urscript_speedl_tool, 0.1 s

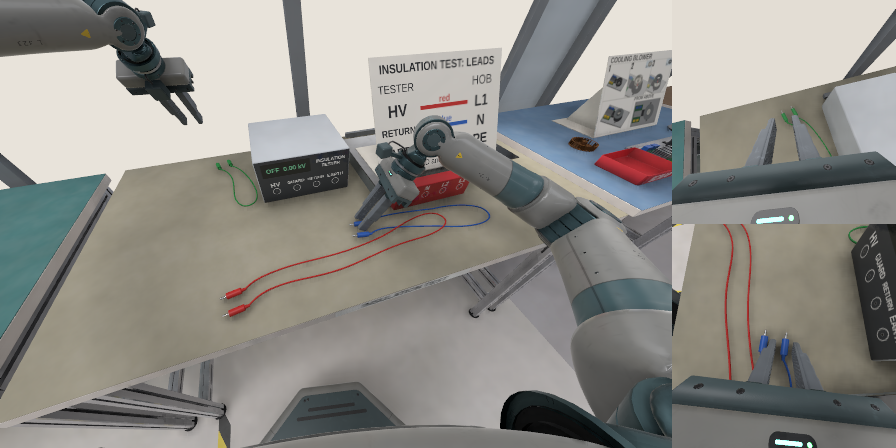R 71 435 420, -48 87 -8, -16 0 99, 30. L -405 255 643, -11 84 53, 98 0 21, 30. Base. Camera 455, 0 73 68, 100 0 0

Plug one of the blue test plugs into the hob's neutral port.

speedl(in_tool([-0.005, -0.004, 0.004, 0.00, 0.00, 0.00]), a=5) # right
rq_move(195) # right
speedl(in_tool([0.000, 0.000, 0.000, 0.00, 0.00, 0.00]), a=5) # left
rq_move(196) # left
set_base([0.000, 0.000, 0.00])
